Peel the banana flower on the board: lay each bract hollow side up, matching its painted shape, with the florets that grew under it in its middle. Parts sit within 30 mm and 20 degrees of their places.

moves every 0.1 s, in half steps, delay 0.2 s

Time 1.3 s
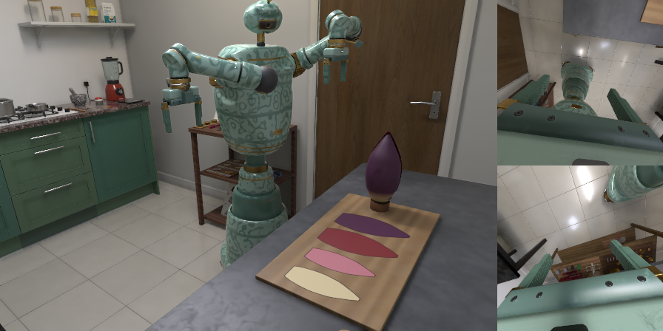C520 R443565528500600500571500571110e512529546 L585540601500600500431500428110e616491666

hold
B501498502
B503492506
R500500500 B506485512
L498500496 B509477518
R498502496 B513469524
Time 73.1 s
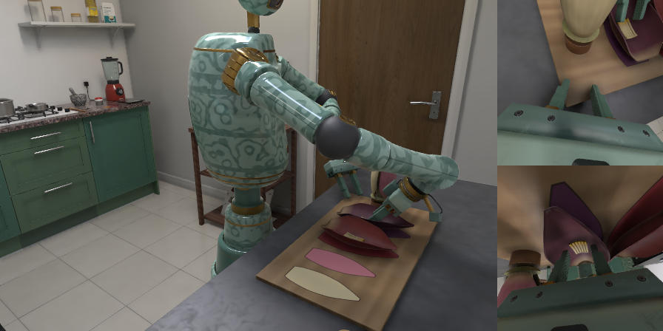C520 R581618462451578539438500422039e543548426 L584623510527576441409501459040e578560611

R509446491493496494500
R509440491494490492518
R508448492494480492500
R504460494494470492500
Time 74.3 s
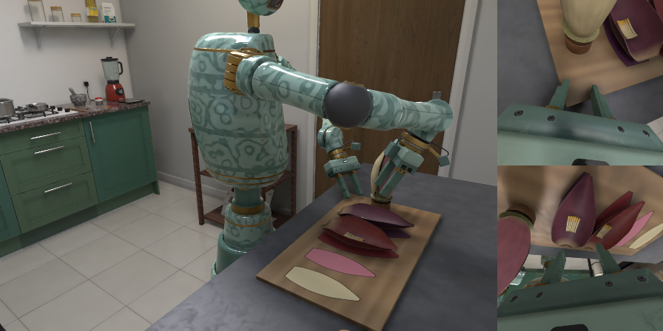C520 R583593459455589503494500400057e548529422 L584623510527576441409501459040e578560611

R500470500501462493500
R502472499501464493500
R502472499501464493500
R499472498503464492500
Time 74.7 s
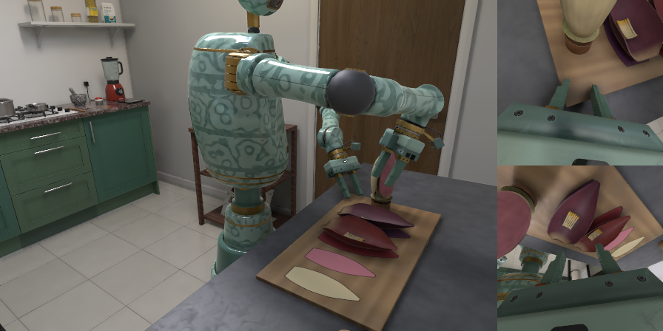C520 R583588459461592492519500402057e548523422 L584623510527576441409501459040e578560611

R499472498503462492500
R501472502503462492500
R502472505503464492500
R503474507504464494500
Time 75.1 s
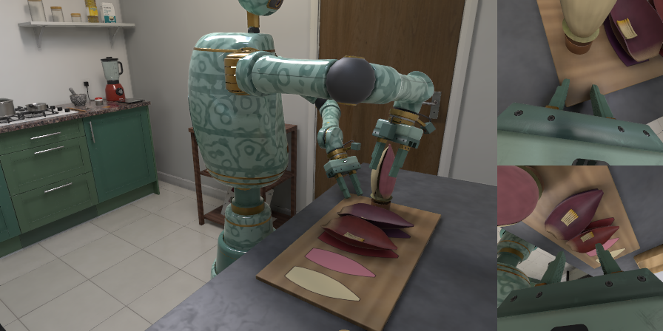C520 R583581459470594484546500411057e547518421 L584623510527576441409501459040e578560611

R504474509506464493500
R503474512506462493500
R504474514507462495500
R504476514507464495500
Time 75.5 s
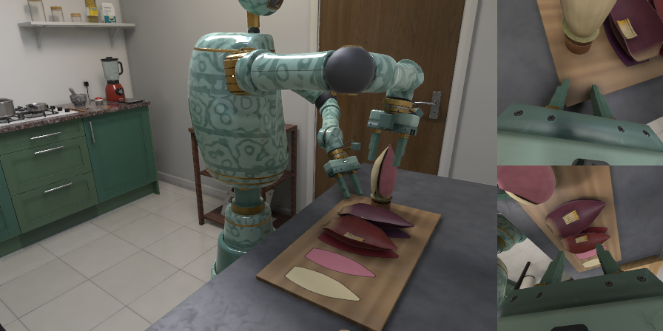C520 R584576461481596481569499428057e546513420 L584623510527576441409501459040e578560611

R504476514507464495500
R506476513507464497500
R506476513507464497500
R504476514507464497500
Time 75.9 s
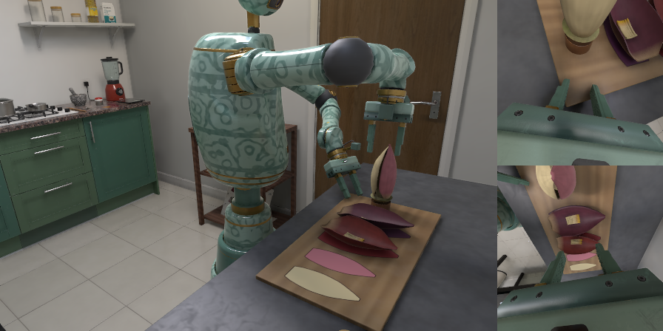C520 R585570465490598482587500450057e545509420 L584623510527576441409501459040e578560611

R503480516507462497500
R506484519508462499500
R508490523508464499500
R510496526508464499500
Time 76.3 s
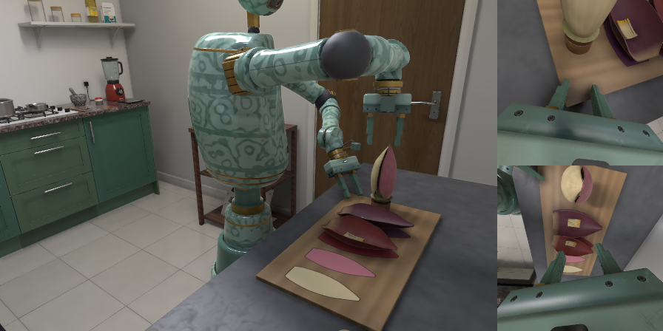C520 R586566468497599485597499477057e544507420 L584623510527576441409501459040e578560611

R510500526509462500500
R510500526509464500500
R510500526509464500500
R510500528509462500500
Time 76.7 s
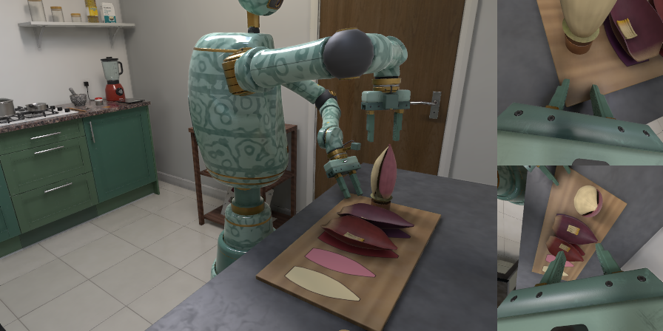C520 R588565474501600491600500504057e546507421 L584623510527576441409501459040e578560611

R509500529510464502500
R510500526508464503500
R510500526508462503500
R508500527508462503500
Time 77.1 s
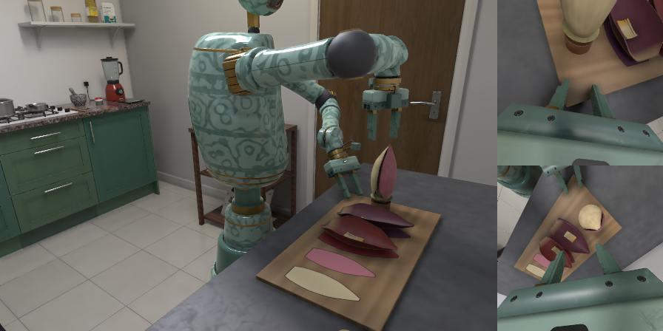C520 R590565480501600498595500532057e548507423 L584623510527576441409501459040e578560611

R508500527508464503500
R510500526509464505500
R509500525507466506500
R507500521504472505500
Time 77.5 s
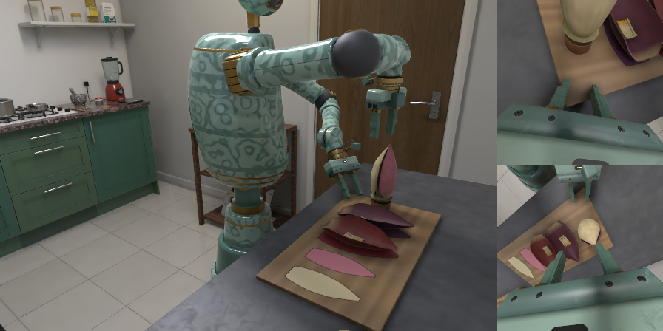C520 R592565486498600504582500558057e552507426 L584623510527576441409501459040e578560611

R505500515503480503500
R503500507503488501500
R501500502
hold
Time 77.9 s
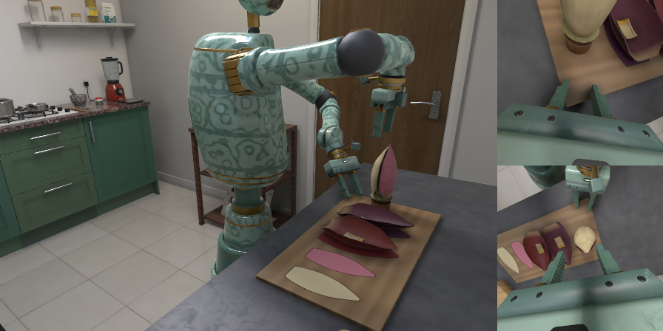C520 R593565490495600506571500570057e554507429 L584623510527576441409501459040e578560611

hold
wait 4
R503514501501500502500
R505530502503498503500
R509548505503498503500
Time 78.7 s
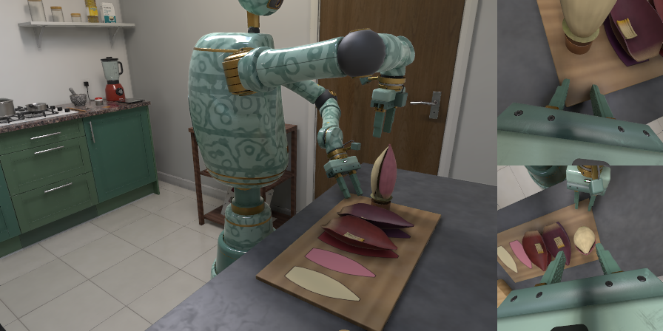C520 R593566490494600506571500570057e554507429 L584623510527576441409501459040e578560611

R510558507503498503500
R507556506503500503500
R504548505503500501500
R501534502
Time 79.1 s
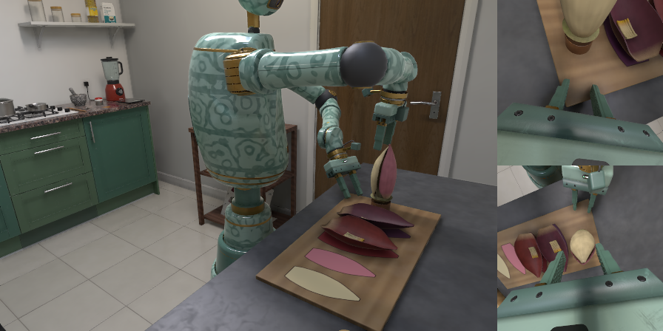C520 R595578491491599509570500571057e556514430 L584623510527576441409501459040e578560611

R500522500
R500510500
hold
hold
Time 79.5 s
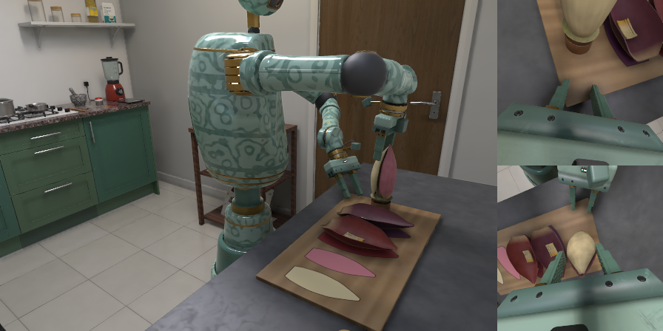C520 R595583491491599509570499571057e557517431 L584623510527576441409501459040e578560611

R502500499500500500464
hold
R500500500
hold
hold
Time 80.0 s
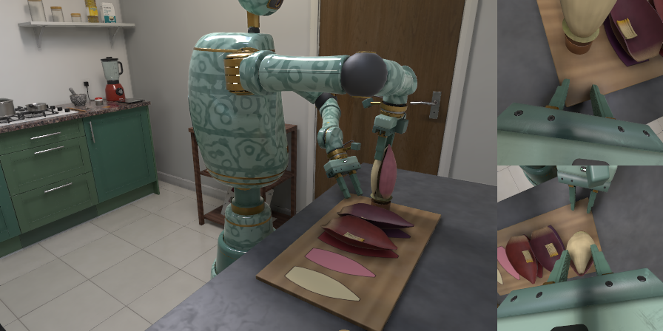C520 R596583491491599509570499571025e557517431 L584623510527576441409501459040e578560611

hold
R495500502496500495506
R487498506490500487500
R478498510485500480500
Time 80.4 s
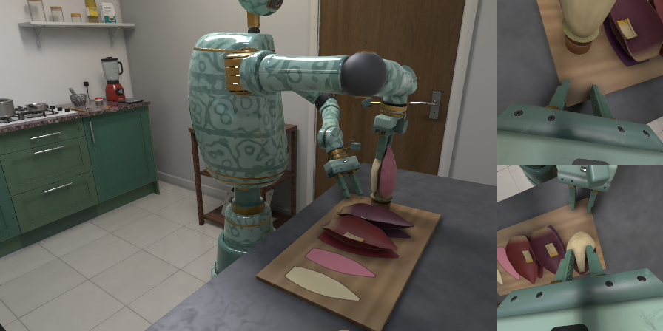C520 R595583491493599508570499571024e557517431 L584623510527576441409501459040e578560611

R474498511483500477500
R475500507489502476500
R476500500495502478500
R478502495496500482500
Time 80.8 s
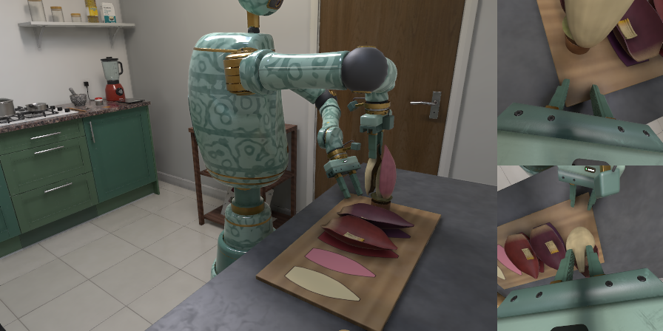C520 R590583493510599497570495571024e556515430 L584623510527576441409501459040e578560611

R483504497495500485500
R488502503495502489500
R491500509495502498500
R493498514499500513500
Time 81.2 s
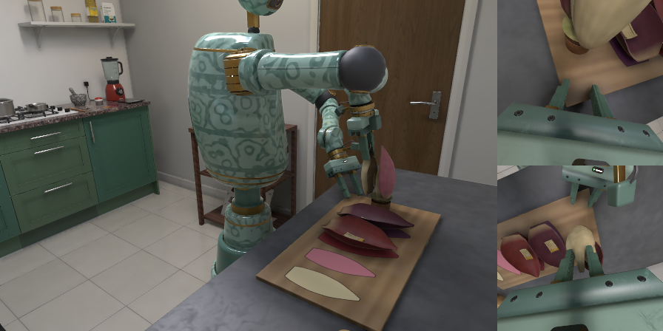C520 R586584493521597494570489571024e555514429 L584623510527576441409501459040e578560611

R495496518505498526500
R497494517507498525500
R497494512506498519500
hold
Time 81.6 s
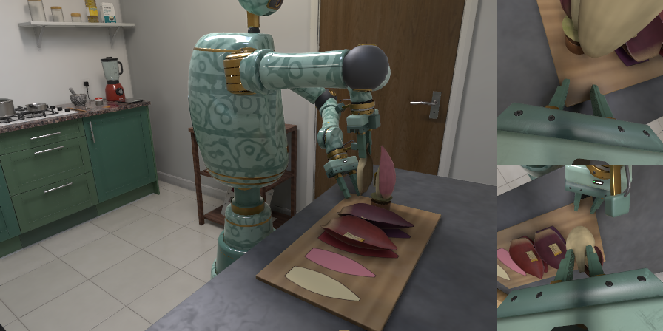C520 R585583496508600496570498571024e558514432 L584623510527576441409501459040e578560611

R498500501502500504500
R500500500
hold
R498498501500502500508
